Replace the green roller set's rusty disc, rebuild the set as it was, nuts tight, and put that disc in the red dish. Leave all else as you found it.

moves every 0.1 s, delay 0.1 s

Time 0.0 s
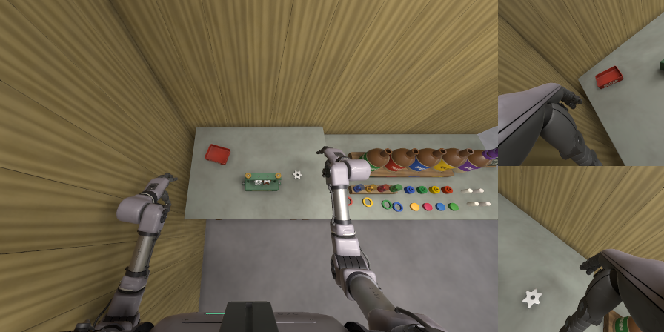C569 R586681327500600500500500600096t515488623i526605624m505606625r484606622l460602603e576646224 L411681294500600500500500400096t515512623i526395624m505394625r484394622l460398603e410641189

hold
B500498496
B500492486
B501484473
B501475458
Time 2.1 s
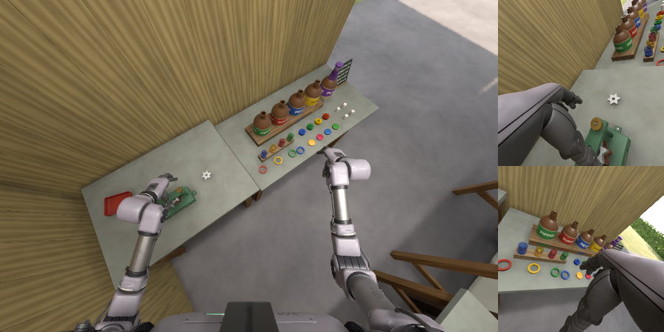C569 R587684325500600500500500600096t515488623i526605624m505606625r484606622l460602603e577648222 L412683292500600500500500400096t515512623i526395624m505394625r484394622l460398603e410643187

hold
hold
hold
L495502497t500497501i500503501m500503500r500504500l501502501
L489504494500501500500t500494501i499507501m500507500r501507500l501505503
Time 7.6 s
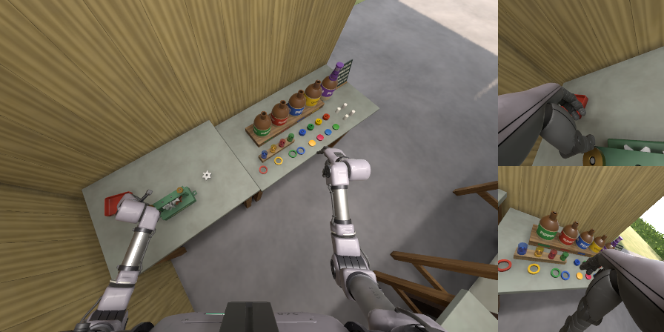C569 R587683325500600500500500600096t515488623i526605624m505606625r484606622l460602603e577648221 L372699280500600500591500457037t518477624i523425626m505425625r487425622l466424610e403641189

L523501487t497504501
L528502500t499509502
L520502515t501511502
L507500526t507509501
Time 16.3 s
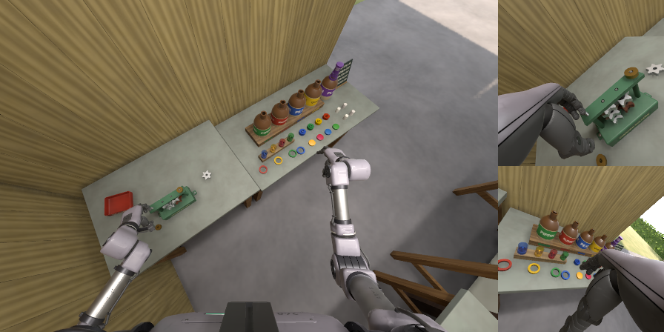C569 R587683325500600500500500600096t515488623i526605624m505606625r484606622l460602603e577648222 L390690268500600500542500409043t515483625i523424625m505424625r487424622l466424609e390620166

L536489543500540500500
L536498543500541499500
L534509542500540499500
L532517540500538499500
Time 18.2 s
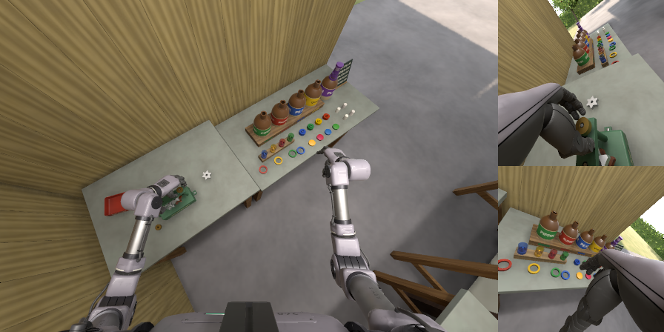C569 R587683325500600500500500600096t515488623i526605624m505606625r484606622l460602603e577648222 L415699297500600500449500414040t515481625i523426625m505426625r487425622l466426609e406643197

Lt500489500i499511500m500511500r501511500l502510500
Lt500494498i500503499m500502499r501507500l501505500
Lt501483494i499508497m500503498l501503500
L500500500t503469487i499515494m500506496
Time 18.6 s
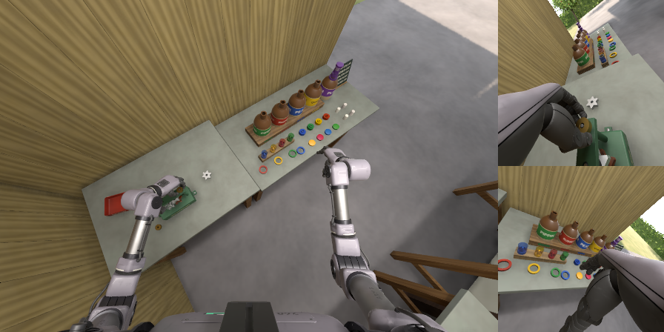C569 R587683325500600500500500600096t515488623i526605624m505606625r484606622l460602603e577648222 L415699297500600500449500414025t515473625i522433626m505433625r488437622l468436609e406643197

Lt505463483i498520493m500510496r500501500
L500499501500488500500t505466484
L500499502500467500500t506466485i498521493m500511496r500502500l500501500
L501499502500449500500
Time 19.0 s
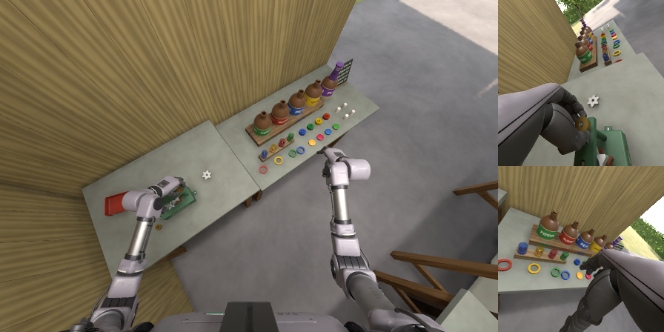C569 R587683325500600500500500600096t515488623i526605624m505606625r484606622l460602603e577648222 L415699297500600499459499409021t514469623i522433625m505433625r488438622l469437609e407644196

L500499502501443501500
L500499502501442501500
L500499502500441501500
L499499502500454501500
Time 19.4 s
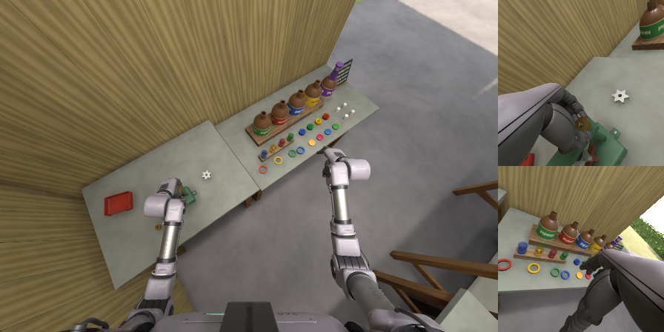C569 R587683325500600500500500600096t515488623i526605624m505606625r484606622l460602603e576648222 L415699297501600500536500407021t515470624i522434625m505434625r488439622l469438609e430650193

L499499502500475502500
hold
hold
hold
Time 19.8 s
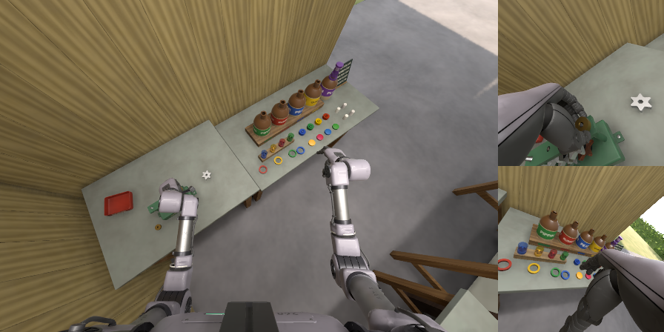C569 R587683325500600500500500600096t515488623i526605624m505606625r484606622l460602603e576648222 L415699297500600500563500423021t514470624i522434625m505434625r488439622l469438609e442652197

L498499501500500500500t503482494i499511497m500505498
Lt499500500i500501500m500501500
L497499502t500501500i500499500m500499500r500499500l500499500
L496499503
L495499504t500499499i500499500m500498500r500498500l500498500
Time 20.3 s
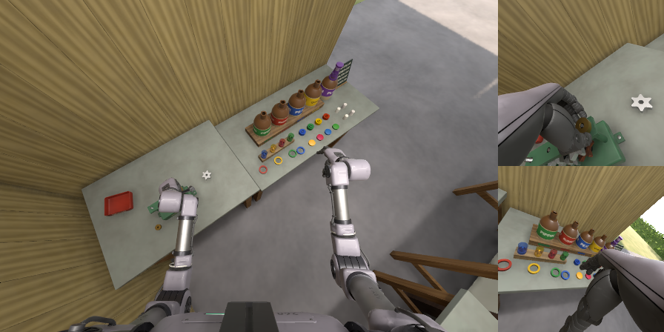C569 R587683325500600500500500600096t515488623i526605624m505606625r484606622l460602603e577648222 L415699298500600500563500423025t514474624i522433625m505433625r488439622l469437609e442652197

L496499506i500498500m500498500r500498500l500498500
L498499515t500500499i500495500m500495500r499494500l499495500
L498499523t500504499i501491500m500492500r499489500l498489500
L491499527t502501499i501493500r499489500l498490500
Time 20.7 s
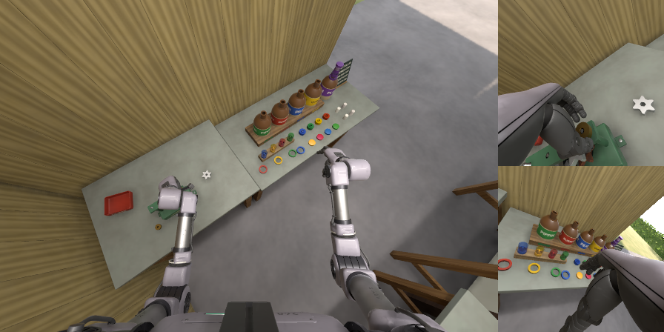C569 R587683324500600500500500600096t515488623i526605624m505606625r484606622l460602603e577648222 L414699301500600499563499423039t513484624i523430625m505430625r488434622l468433609e441652200

L481499521t502495499i500497500m500496500
L475499505t500491500m500500501
L477499489t496492500
L489500477t493496500m500501500
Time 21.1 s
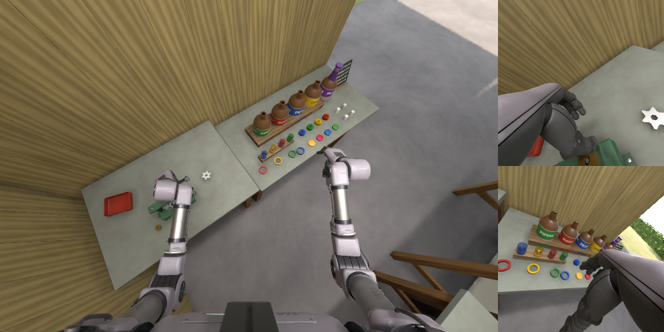C569 R587683325500600500500500600096t515488623i526605624m505606625r484606622l460602603e577648221 L408698307500600500564500423040t520480624i523425625m505425625r487425622l466425609e436652207

L504502474t494501500
L518502481t496505501
L525502493t499509501
L522501510t502510502
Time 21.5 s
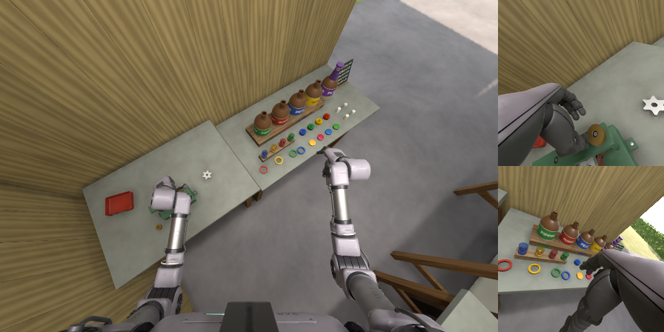C569 R587684325500600500500500600096t515488623i526605624m505606625r484606622l460602603e577648222 L409698299499600500563500423035t509475623i523425625m505425625r487425622l466425609e435652199

L513500522t506505501
L495499525t507499501
L482499520t506493500
L475498505t502489500
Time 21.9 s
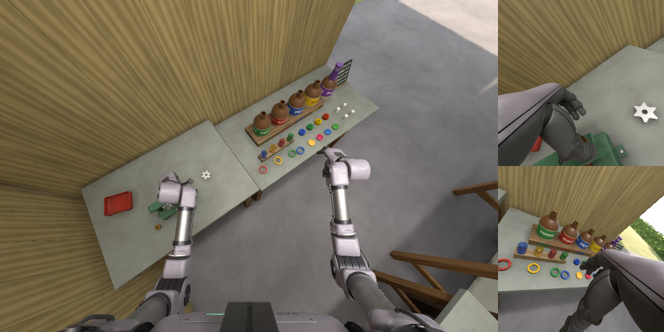C569 R588683325500600500500500600096t515488623i526605624m505606625r484606622l460602603e576648222 L413699306500600500563500423051t517492625i523425625m505425625r487425622l466425609e440652205

L476499491t498488499
L488500477t494492499
L504501473t493499499
L519502481t494504500
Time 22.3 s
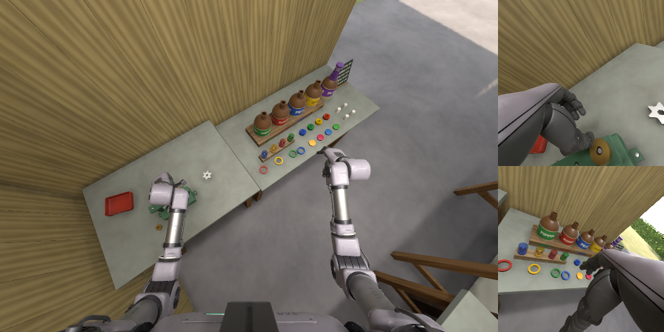C569 R587683325500600500500500600096t515488623i526605624m505606625r484606622l460602603e577648222 L406698302500600500564501423032t518472623i523425625m505425625r487425622l466425609e433652204

L526502493t496510502
L522502510t501513502
L514500522t507510502
L496498526t509502501
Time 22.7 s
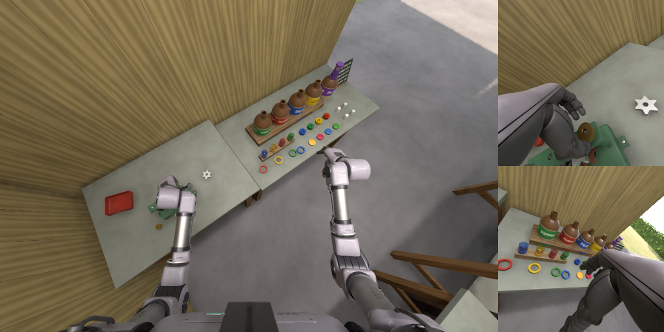C569 R587683324500600500500500600096t515488623i526605624m505606625r484606622l460602603e577648222 L413698301500600499563500422046t508487624i523425625m505425625r487425622l466425609e440652201

L482498521t507494500
L475499506t503490500
L477499490t498488499
L489500477t494492499
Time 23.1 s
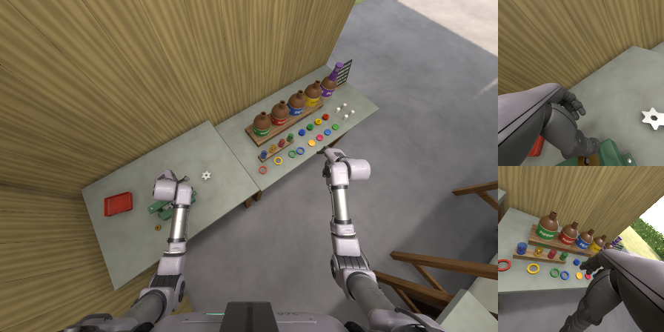C569 R587683325500600500500500600096t515488623i526605624m505606625r484606622l460602603e576648221 L408698307500600500564500423042t523482625i523425625m505425625r487425622l466425609e436652207

L504501473t492499500
L519503481t494505501
L526503492t496511502
L523502508t500514502
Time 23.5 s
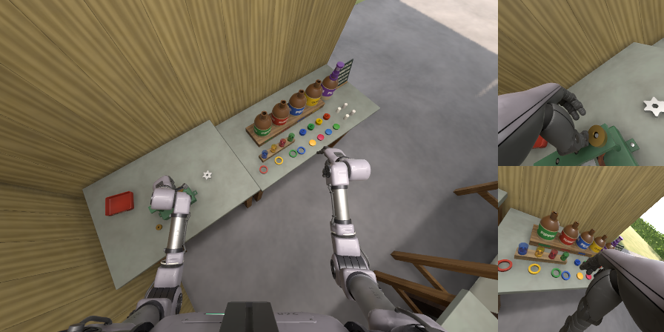C569 R587684325500600500500500600096t515488623i526605624m505606625r484606622l460602603e577648222 L409697299499600500563501423030t510470622i523425625m505425625r487425622l466425609e435652200

L515501522t507511502
L496499526t508503501
L482498520t507495500
L476499505t503491500
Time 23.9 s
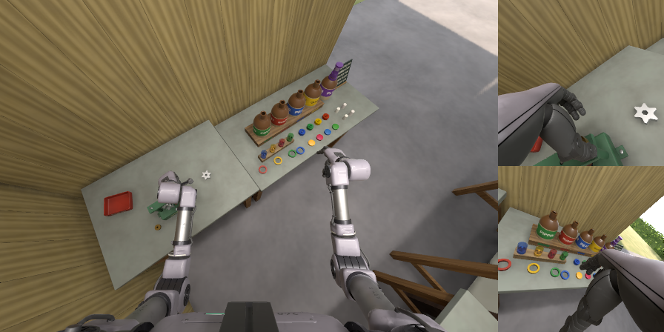C569 R587683325500600500500500600096t515488623i526605624m505606625r484606622l460602603e576648222 L412698306500600500563500423051t517491625i523425625m505425625r487425622l466425609e440652205

L477500490t498491499
L490501477t495496500
L506502473t495501500
L523502477t496505501
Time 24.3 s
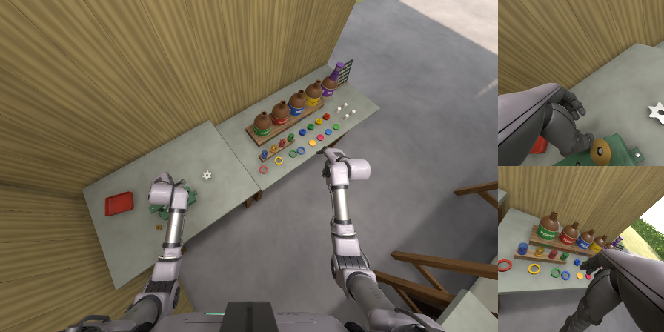C569 R587683325500600500500500600096t515488623i526605624m505606625r484606622l460602603e577648222 L406697303499600500563501423033t516474623i523425625m505425625r487425622l466425609e433652204

L531502485t500509501
L525500495t503507501
L510500499
Lt501500500
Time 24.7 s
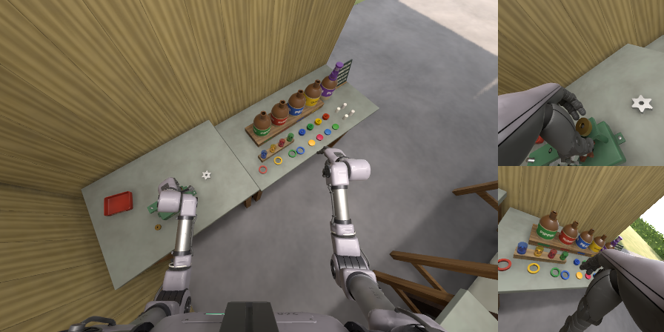C569 R587683325500600500500500600096t515488623i526605624m505606625r484606622l460602603e576648222 L415697297500600500563500423042t514482624i523425625m505425625r487425622l466425609e442652197

hold
Lt500497500i500501500m500501500r500502500l500502500
Lt500494500i500505500m500505500r501506500l501505500
Lt500491500i499508500m500508500r501509500l502508500
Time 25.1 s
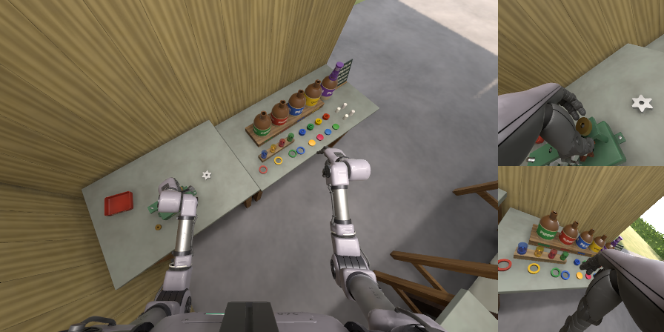C569 R587683325500600500500500600096t515488623i526605624m505606625r484606622l460602603e577648222 L415698297500600500563500423040t515481625i523426625m505426625r487426622l466426609e442652197

Lt500489500i499510500m500510500r501508500l502510500
Lt500497499i500501500m500501500l501505500
Lt501492498i500503499m500501500r500503500l501503500
Lt502484495i500507498m500502499
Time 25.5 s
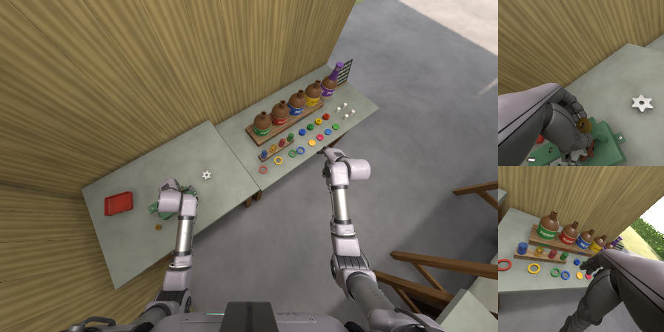C569 R587683325500600500500500600096t515488623i526605624m505606625r484606622l460602603e577648222 L415698297500600500563500423026t515474624i522433625m505433625r488435622l468435609e442652197

Lt502480494i499510497m500504498
L500498501t501488497i500506499m500502499
L500493501t502487496i499507498m500503499
L500486501t502485496i499508498
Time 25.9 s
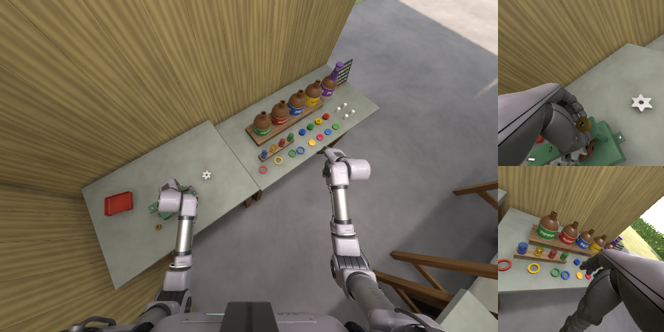C569 R587683325500600500500500600096t515488623i526605624m505606625r484606622l460602603e577648222 L415697297500600500563500423023t514471624i522433625m505433625r488436622l468436609e442652197

L500478500500501500500t502487497i499507498
L501474499500504500500t502490497m500503499
L506477494500516500500
L512484489500528500500t502489497
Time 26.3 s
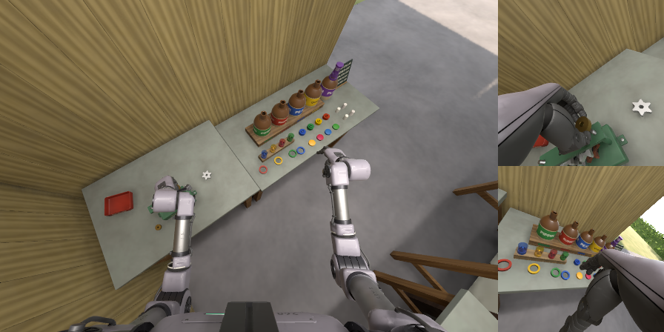C569 R587683325500600500500500600096t515488623i526605624m505606625r484606622l460602603e577648222 L415689297500600500560500420023t514470624i522433625m505432625r488436622l468436609e442652198

L516492486500537500500t502487496i499509497m500504498
L518499485500541500500t502485495i499510497m500505498
L519507485500542500500t502483495
L519516484500542499500t503482495i499511497m500506499r500502500l500501500
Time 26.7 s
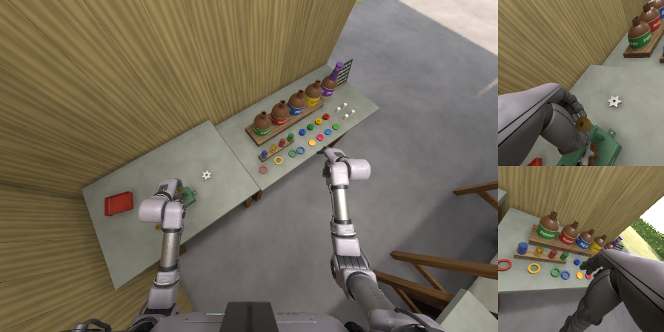C569 R587683325500600500500500600096t515488623i526605624m505606625r484606622l460602603e577648222 L422686291499600500512500401022t514470623i522433625m505433625r488436622l468436609e435650189

L519527485499542499500
L517537485499541499500
L515547487500535499500
L512555489500528499500
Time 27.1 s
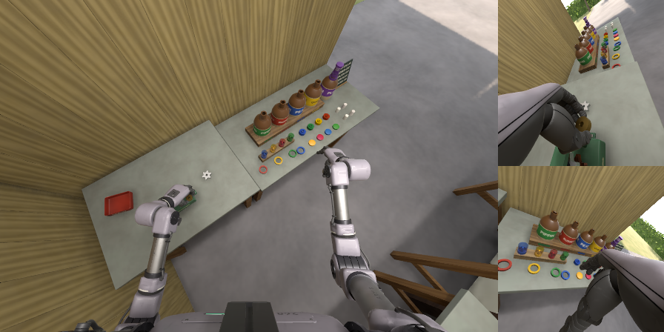C569 R587683325500600500500500600096t515488623i526605624m505606625r484606622l460602603e577648222 L429698285499600500456499410022t515470624i522433625m505433625r488438622l468436609e423647184

L508559493500519499500
L505558496500511499500
L502555497500505500500
L501548498500502500500
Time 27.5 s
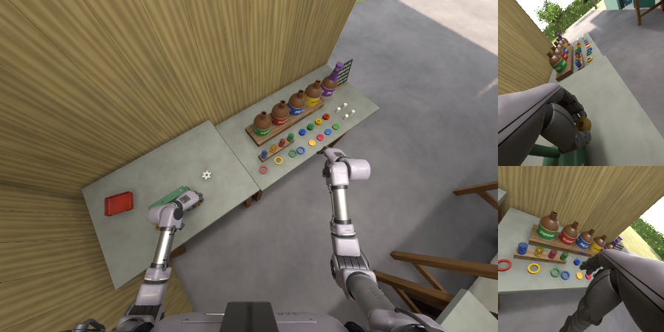C569 R587683325500600500500500600096t515488623i526605624m505606625r484606622l460602603e577648222 L432722283500600500435500424022t515470624i522433625m505433625r488438622l468436609e425648189

L500532500
L500520500
L500508500
hold
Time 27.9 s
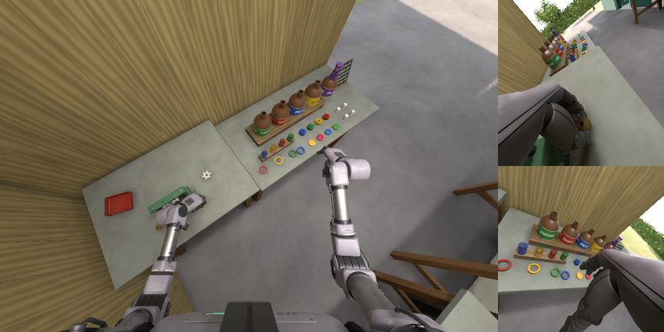C569 R587683325500600500500500600096t515488623i526605624m505606625r484606622l460602603e577648222 L432734282500600500435500424022t515470624i522433625m505433625r488438622l468436609e427650194

hold
L500500500
Lt502487496i499509498m500505498
Lt501496499i500503499m500502499
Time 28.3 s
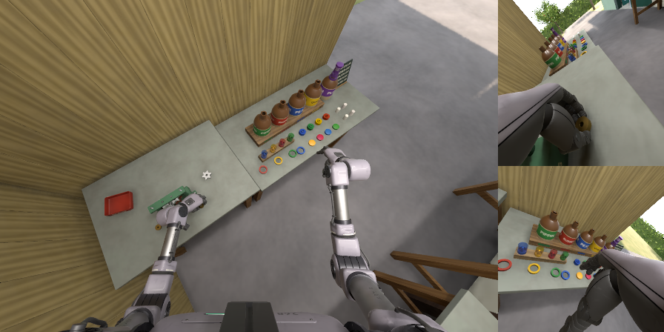C569 R587683325500600500500500600096t515488623i526605624m505606625r484606622l460602603e577648222 L432734283500600500435500424022t515470624i522433625m505433625r488438622l468436609e428650195

Lt500501500i500499500m500499500
Lr500499500l500499500
Li500499500m500499500r500498500l500498500
Lt500501500i500499500m500499500
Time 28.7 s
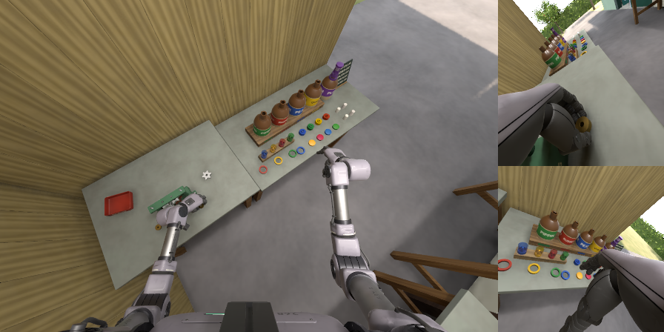C569 R587683325500600500500500600096t515488623i526605624m505606625r484606622l460602603e577648222 L432734283500600500435500424025t515472624i522431625m505432625r488438622l468436609e428650195

L500499500t500502500i500497500m500496500r500496500l499496500
L500494500t500509500i501493500m500493500r499492500l498492500
L500486500t500512500i501490500m500491500r499487500l497487500
L499473500500499499500t500511500i501491500m500492500r499487500l498488500
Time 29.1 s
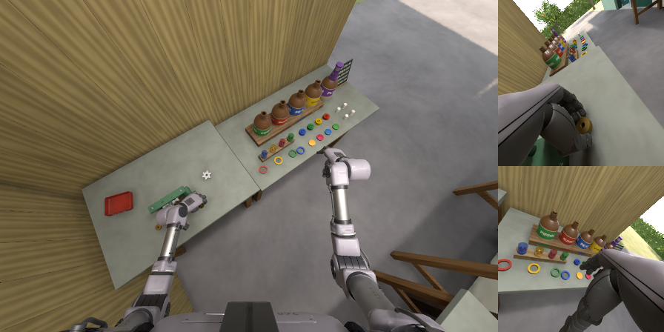C569 R587683325500600500500500600096t515488623i526605624m505606625r484606622l460602603e577648222 L433732283500600500435500424035t514477624i523427625m505426625r487431622l467430609e428650194

L498461500500498499500
L496450500499496499500i500499500
L495447500499494498500
L491446501499491498500
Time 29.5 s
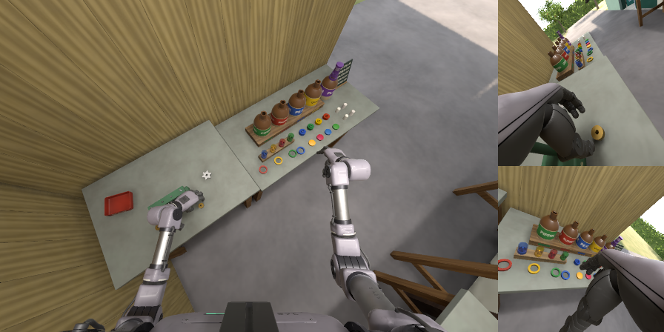C569 R587683325500600500500500600096t515488623i526605624m505606625r484606622l460602603e577648222 L432715283501600500438500422050t514485624i524420625m505420625r486421622l465420609e424648189

L487447502500486498500
L481449503500479498500
L476453503500473498500
L470463504500467498500
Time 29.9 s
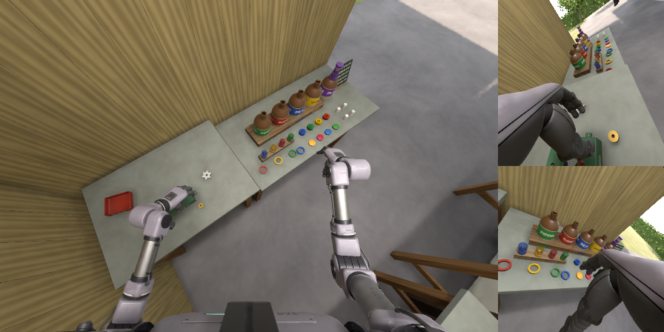C569 R587683325500600500500500600096t515488623i526605624m505606625r484606622l460602603e577648222 L426694283504600500458502409050t514486624i523420625m505420625r486420622l465420609e414643182

L467474504500463498500
L467489504500461498500
L466500504501460499500
L466514504501460499500
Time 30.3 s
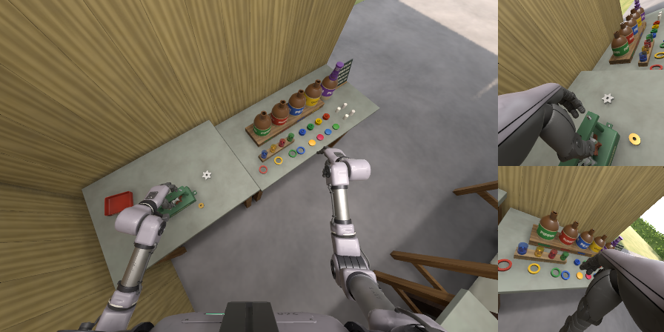C569 R587683325500600500500500600096t515488623i526605624m505606625r484606622l460602603e577648222 L413685285507600503508502400050t514486624i523420625m505420625r486420622l465420609e407639178

L467525504501463500500
L474532503501471500500
L483534502501480500500
L491529500501490500500
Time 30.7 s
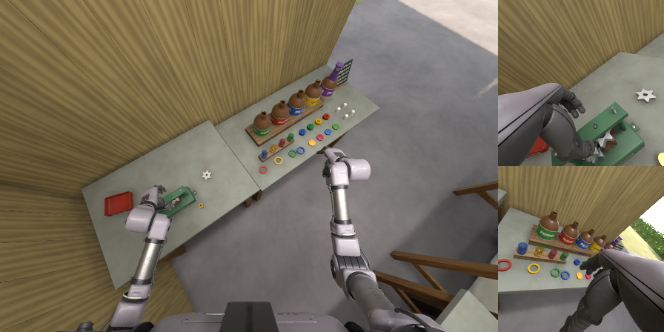C569 R587683325500600500500500600096t515488623i526605624m505606625r484606622l460602603e577648222 L401695287506600507552503415050t514486624i523420625m505420625r486420622l465420609e414643180

L497521500
L500511500
hold
L500500500
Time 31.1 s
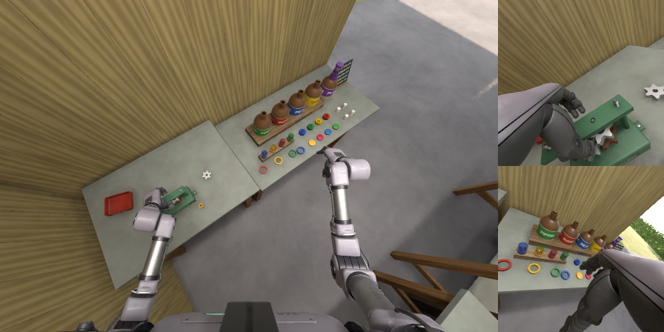C569 R587683325500600500500500600096t515488623i526605624m505606625r484606622l460602603e577648222 L400702287506600508556504417050t514486624i523420625m505420625r486420622l465420609e418645182

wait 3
Lt501496500i500503500m500504500r500504500l501503500
Lt501492500i499507500m500507500r501507500l501507500
Lt500489500i499510500m500510500r501510500l502510500
Lt500494500r500505500l501506500
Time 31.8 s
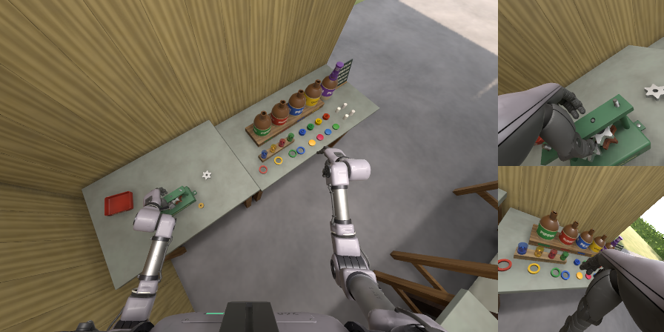C569 R587683325500600500500500600096t515488623i526605624m505606625r484606622l460602603e577648222 L399702287505600508556504417044t515482624i523423625m505423625r487424622l466423609e418645182

Lt500494499i500503499m500502499r500505500l501505500
L500500500500499500500t501486497i500505499m500502499
Lt502475493i499510497m500505498
Lt502475492i499512497m500506498r500505498
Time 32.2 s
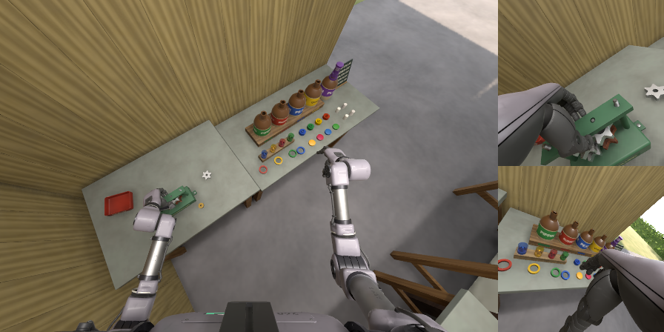C569 R587683325500600500500500600096t515488623i526605624m505606625r484606622l460602603e577648222 L399702287505600508557504418033t515476624i523429625m505429625r487430622l467430609e418645182

L500497500t503474492i499514497m500509498r500506498l500501500
L500492500l501503500
L499482501r500505499
L499472501
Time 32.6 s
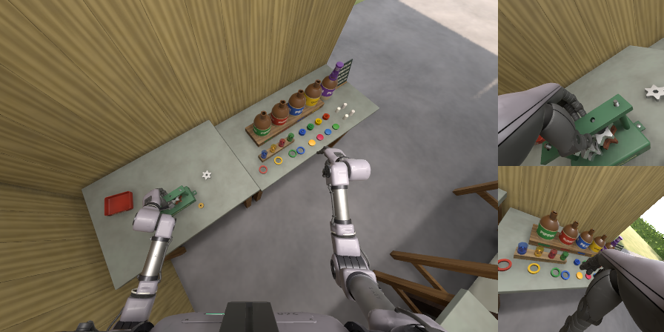C569 R587683325500600500500500600096t515488623i526605624m505606625r484606622l460602603e577648222 L400700287505600508557504418030t515475624i523430625m505430625r487430622l468433609e418645181

L498469502500501500500t503473491
L497472504
L491485510500503500500
L484501518500505500500
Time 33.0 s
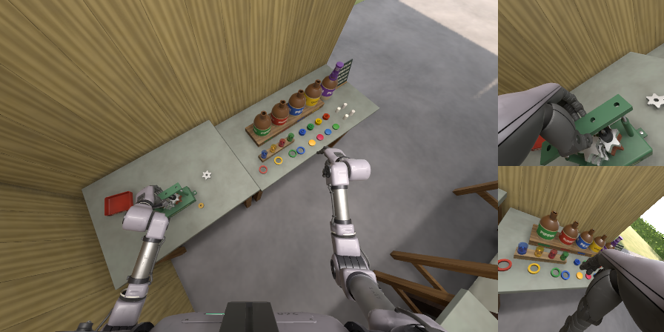C569 R587683325500600500500500600096t515488623i526605624m505606625r484606622l460602603e577648222 L399689288505600508556504417030t515475624i523430625m505430625r487430622l468434609e412642181

L478516525500506500500
L474526529500507500500
L474534530500508500500
L474536529500508500500
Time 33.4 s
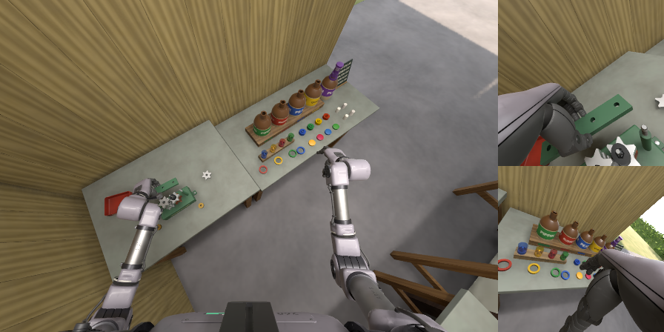C569 R587683325500600500500500600096t515488623i526605624m505606625r484606622l460602603e577648222 L390697298507600507548503412030t515475624i523430625m505430625r487430622l468434609e405642190

L475539527500507500500
L476541526501506501500
L479543523501506501500
L482545521500505501500
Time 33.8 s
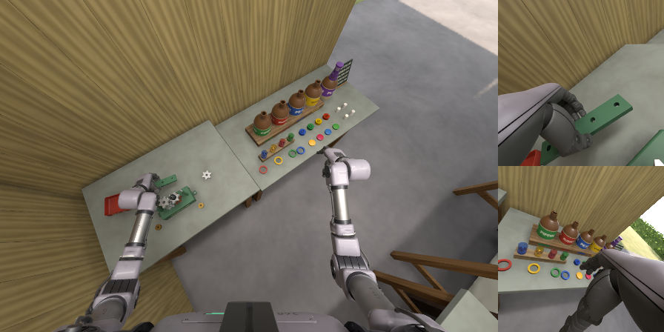C569 R587683325500600500500500600096t515488623i526605624m505606625r484606622l460602603e577648222 L380713309507600507539503408030t515475624i523430625m505430625r487430622l468434609e406644206

L486544517500504501500
L491539512500503500500
L495531506
L498521502
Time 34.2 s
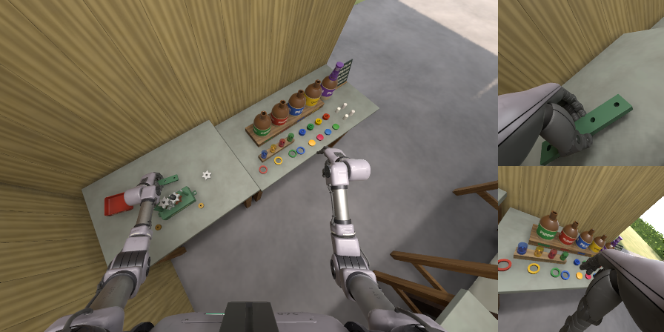C569 R587683325500600500500500600096t515488623i526605624m505606625r484606622l460602603e576648222 L375730315508599506534503406030t515475624i523430625m505430625r487430622l468434609e410644224

L500511500500500501500
hold
hold
hold
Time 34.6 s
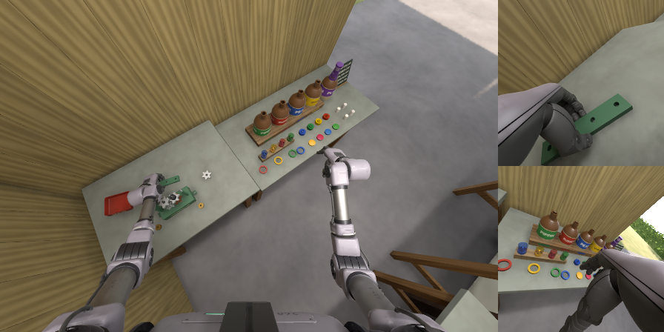C569 R587683325500600500500500600096t515488623i526605624m505606625r484606622l460602603e577648222 L374734315507600506534503406030t515475624i523430625m505430625r487430622l468434609e412643231

hold
hold
L499500500
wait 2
L499501500
hold
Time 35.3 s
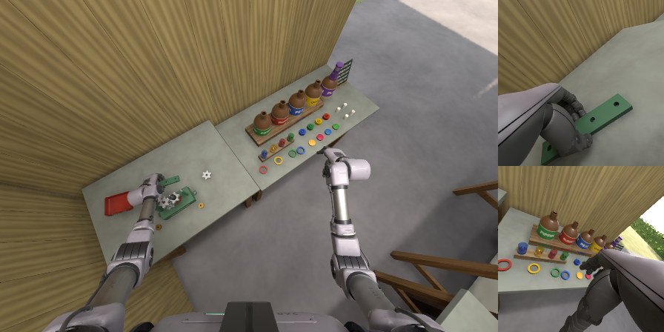C569 R587683325500600500500500600096t515488623i526605624m505606625r484606622l460602603e577648222 L374734315507600506534503406030t515475624i523430625m505430625r487430622l468434609e412643231

hold
Lt501486497i499507499m500504499r500502499
Lt500501500i500501500m500501500r500501500
Li500499500m500499500r500499500l500499500
Lr500499500
Lt500499500i500499500m500499500r500498500l500498500
